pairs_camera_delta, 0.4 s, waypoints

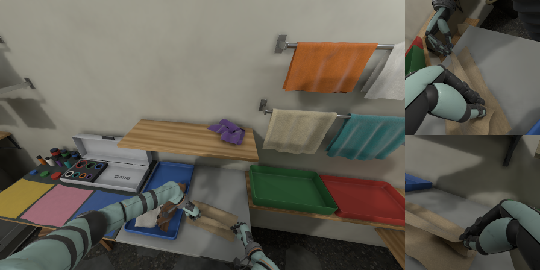R 139 424 660, -44 36 82, 24 -83 50, 0, tips 10 39 103, 18 40 105, 2 42 107. L -44 401 702, 1 79 61, -97 -15 21, 0, tips 12 -32 105, 18 -43 106, 3 -42 106. Base. Head 9 36. Camera 770, 0 -81 -59

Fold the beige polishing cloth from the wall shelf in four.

R: position x=-2 y=+14 z=+2 rotation rx=+2.1 ry=+1.8 rz=-0.4 thumb thumb_x=+6 thumb_y=+26 thumb_z=-14 index index_x=-4 index_y=-20 index_z=-11 middle middle_x=+2 middle_y=-14 middle_z=-8 | L: position x=-2 y=+10 z=+2 rotation rx=-1.6 ry=+0.2 rz=+0.2 thumb thumb_x=+4 thumb_y=-33 thumb_z=-17 index index_x=-2 index_y=+22 index_z=-11 middle middle_x=+1 middle_y=+12 middle_z=-6 | base forward=+0 left=+0 turn_left=+0.0 | head pan=+0.0 tilt=+0.1
